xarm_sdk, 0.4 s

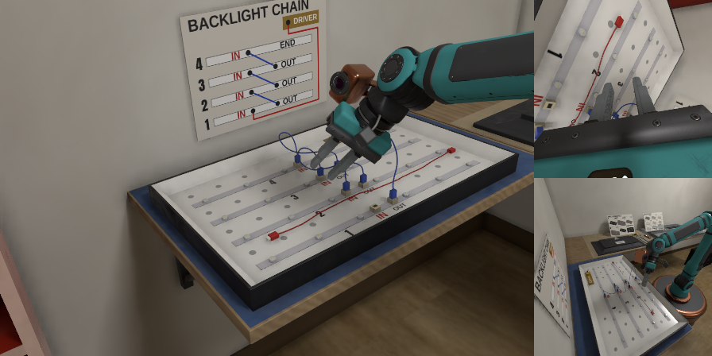R 629 -179 133, 61 17 -78, 68 38 62, 31. Camera 276 534 554, 49 -72 -48, -84 -53 -7
arm.set_servo_cartesian([628.6, -179.1, 133.3, 141.4, 6.7, 113.9])
arm.set_gripper_position(237)

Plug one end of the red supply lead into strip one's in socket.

arm.set_servo_cartesian([642.7, -151.1, 132.0, 142.6, -11.5, 105.8])
